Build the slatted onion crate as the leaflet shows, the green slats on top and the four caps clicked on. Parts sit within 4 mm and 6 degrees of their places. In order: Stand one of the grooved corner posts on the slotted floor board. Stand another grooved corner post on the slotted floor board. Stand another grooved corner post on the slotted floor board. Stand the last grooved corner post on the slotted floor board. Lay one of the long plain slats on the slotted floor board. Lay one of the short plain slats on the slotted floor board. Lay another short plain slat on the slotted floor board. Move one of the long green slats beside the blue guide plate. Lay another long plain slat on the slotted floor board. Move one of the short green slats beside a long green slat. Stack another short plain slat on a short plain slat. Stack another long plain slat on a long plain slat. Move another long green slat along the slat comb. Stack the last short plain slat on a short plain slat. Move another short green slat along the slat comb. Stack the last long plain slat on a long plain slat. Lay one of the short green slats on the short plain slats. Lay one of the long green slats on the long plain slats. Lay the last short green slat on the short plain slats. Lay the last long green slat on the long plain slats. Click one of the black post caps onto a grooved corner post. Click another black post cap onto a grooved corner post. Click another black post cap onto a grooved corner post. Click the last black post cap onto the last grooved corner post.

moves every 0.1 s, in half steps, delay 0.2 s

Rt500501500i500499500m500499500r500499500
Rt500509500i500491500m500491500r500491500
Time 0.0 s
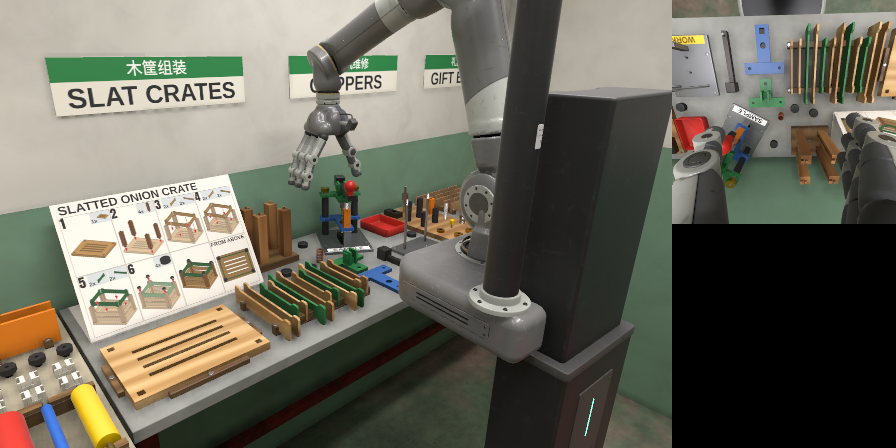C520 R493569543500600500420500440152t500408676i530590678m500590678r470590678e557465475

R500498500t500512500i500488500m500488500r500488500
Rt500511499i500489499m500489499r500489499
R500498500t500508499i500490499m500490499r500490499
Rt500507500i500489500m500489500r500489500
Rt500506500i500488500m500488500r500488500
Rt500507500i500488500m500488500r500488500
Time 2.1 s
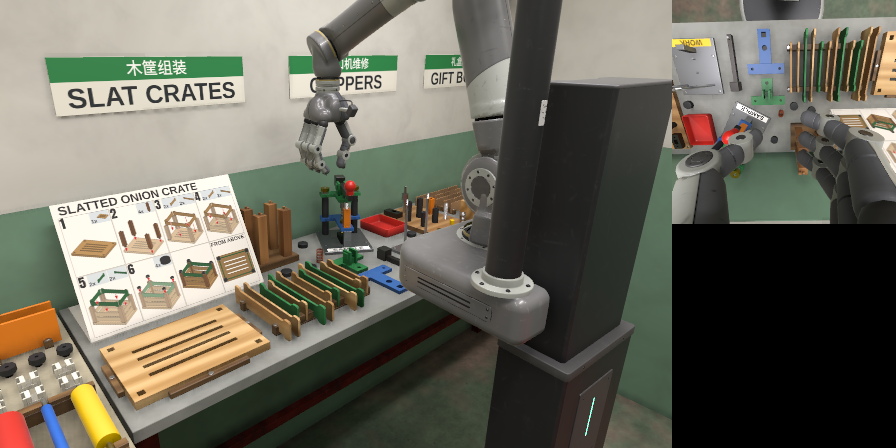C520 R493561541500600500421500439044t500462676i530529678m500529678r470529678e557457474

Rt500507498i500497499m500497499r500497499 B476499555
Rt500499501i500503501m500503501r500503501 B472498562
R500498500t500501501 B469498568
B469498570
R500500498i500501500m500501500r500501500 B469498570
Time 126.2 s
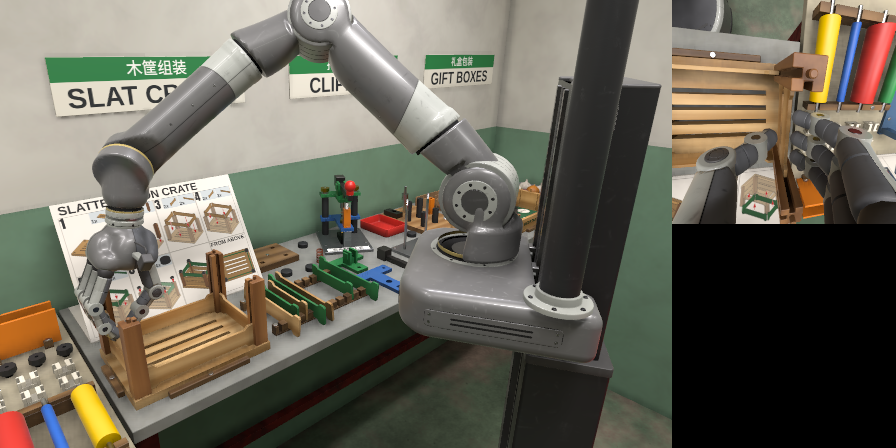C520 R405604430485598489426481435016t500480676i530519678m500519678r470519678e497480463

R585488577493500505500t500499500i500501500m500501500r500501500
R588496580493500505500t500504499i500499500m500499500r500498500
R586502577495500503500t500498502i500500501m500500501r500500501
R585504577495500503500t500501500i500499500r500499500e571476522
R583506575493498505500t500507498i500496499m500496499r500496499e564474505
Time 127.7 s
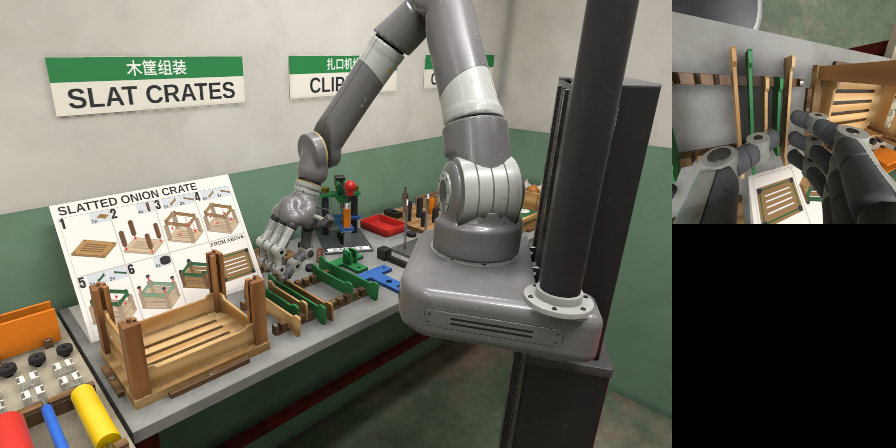C520 R473612492469591473432459440011t500482675i530517678m500516678r470517678e553472495

R516536515
R504524503
hold
hold
hold
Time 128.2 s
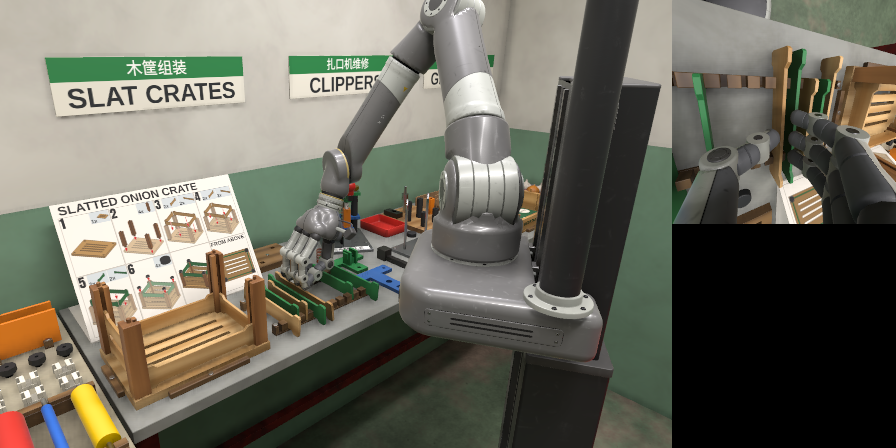C520 R480621498468590472432457440011t500482675i530517678m500516678r470517678e556477502

R500510498
R503520496
R502522498
R502520500
R500520498
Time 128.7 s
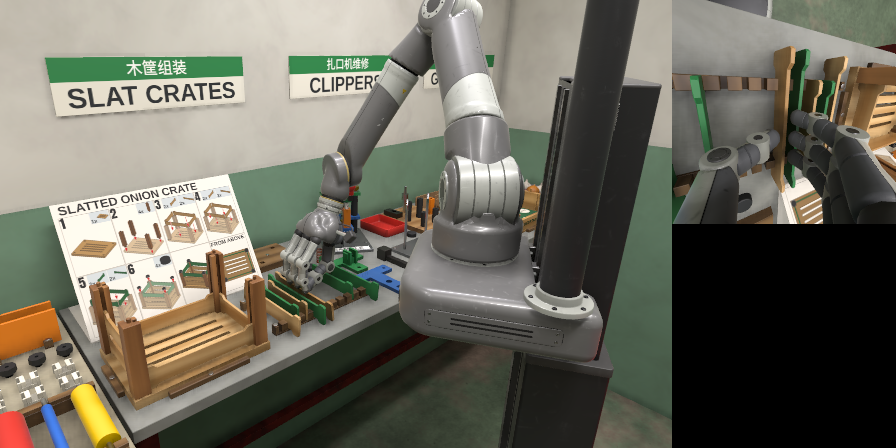C520 R480624498468591472432458440011t500482675i530517678m500516678r470517678e555479504

R500518500
hold
hold
R498504498t500504500m500501500
hold
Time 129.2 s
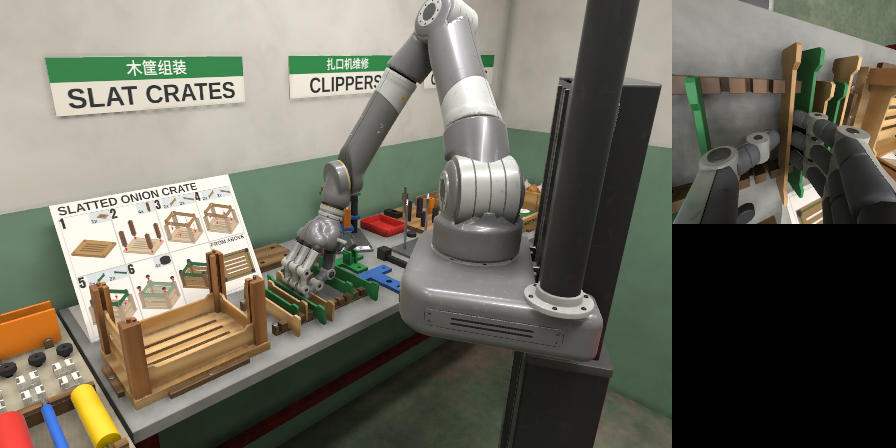C520 R480627498468590472432457440011t500482675i530516678m500516678r470516678e554481506

Rt500504500
Rt500504500
Rt500504500
Rt500504500
Rt500502500
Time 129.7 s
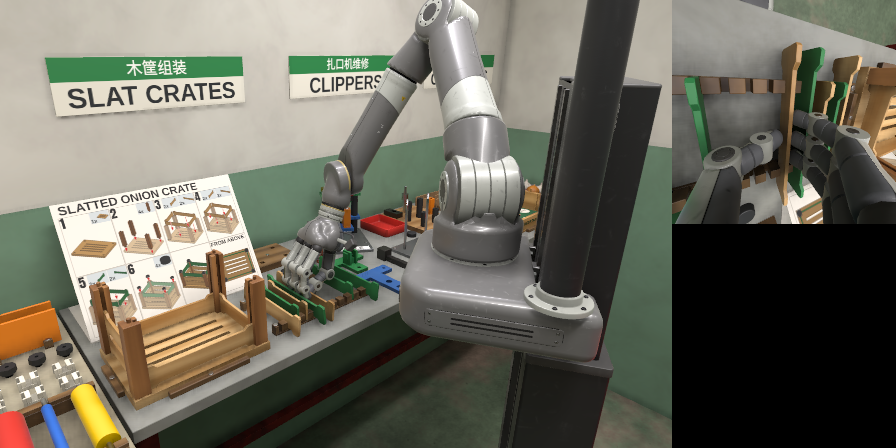C520 R480627498468590472432457440006t500487676i530516678m500517677r470516678e554482506

Rt500502499i500498500m500499500r500498500
Rt500507496i500495498m500496499r500495498
Rt500512494i500492497m500493498r500493497
hold
Rr500493498
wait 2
R498496498r500494498
